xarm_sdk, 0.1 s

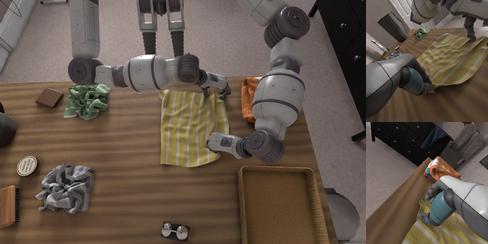R 477 292 801, 0 1 -100, -3 100 1, 46, tips 21 26 153, 30 93 155, 6 90 155. L 762 289 839, -3 -4 -100, 29 95 -5, 0, tips 21 -48 154, 30 -63 154, 11 -63 156. Base. Camera 1000 196 1641, -41 -6 -91, -1 100 -6
right.set_servo_cartesian([477.5, 292.0, 800.9, 179.7, 0.1, -178.1])
right.set_gripper_position(326)
right.move_thumb(20.9, 25.8, 153.1)
right.move_index(29.6, 93.4, 154.8)
right.move_middle(5.9, 90.2, 154.7)
left.set_servo_cartesian([761.6, 288.7, 839.2, -177.4, -0.8, 162.8])
left.set_gripper_position(0)
left.move_thumb(20.9, -48.1, 154.0)
left.move_index(30.3, -62.9, 154.5)
left.move_middle(11.1, -62.9, 155.8)
base.move(0.0, 0.0, 0.0)

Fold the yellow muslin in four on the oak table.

right.set_servo_cartesian([477.4, 291.8, 798.9, 180.0, 0.1, -178.1])
right.set_gripper_position(307)
right.move_thumb(21.3, 25.2, 153.5)
right.move_index(29.6, 89.2, 154.8)
right.move_middle(5.9, 89.7, 154.9)
left.set_servo_cartesian([761.9, 288.8, 839.0, -177.4, -0.8, 162.8])
left.move_thumb(26.0, -89.2, 134.3)
left.move_index(28.1, -40.5, 142.7)
left.move_middle(6.6, -48.3, 147.3)
